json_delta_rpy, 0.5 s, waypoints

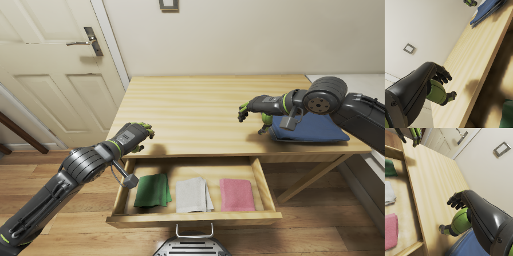R 465 -201 947, 11 1 -99, 71 70 8, 59, tips 15 10 124, 21 84 125, 4 84 125, -13 85 122, -27 87 109. L 434 167 890, 47 -1 -88, -74 54 -41, 31, tips 15 -24 124, 21 -71 125, 4 -70 125, -13 -71 122, -28 -73 109. Base. Head 0 49. Camera 99 0 1347, 66 0 -75, 0 -100 0

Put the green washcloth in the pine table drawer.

{"right": {"position": {"x": 0.0, "y": 0.2, "z": 0.0}, "thumb": {"thumb_x": 0.2, "thumb_y": 0.2, "thumb_z": 0.0}, "index": {"index_x": 0.0, "index_y": 0.2, "index_z": 0.0}, "middle": {"middle_x": 0.0, "middle_y": 0.2, "middle_z": 0.0}, "ring": {"ring_x": 0.0, "ring_y": 0.2, "ring_z": 0.0}, "little": {"little_x": -0.1, "little_y": -0.9, "little_z": 0.0}}, "left": {"position": {"x": -43.0, "y": -12.7, "z": -6.7}, "rotation": {"roll": 7.3, "pitch": 15.5, "yaw": -26.8}, "thumb": {"thumb_x": 0.2, "thumb_y": 0.3, "thumb_z": 0.0}, "index": {"index_x": 0.0, "index_y": -0.3, "index_z": 0.0}, "middle": {"middle_x": 0.0, "middle_y": -0.2, "middle_z": 0.0}, "ring": {"ring_x": 0.0, "ring_y": -0.2, "ring_z": 0.0}, "little": {"little_x": 0.0, "little_y": -0.3, "little_z": 0.0}}, "base": {"forward": 0.0, "left": -0.1, "turn_left": 0.0}, "head": {"pan": -0.1, "tilt": 0.0}}
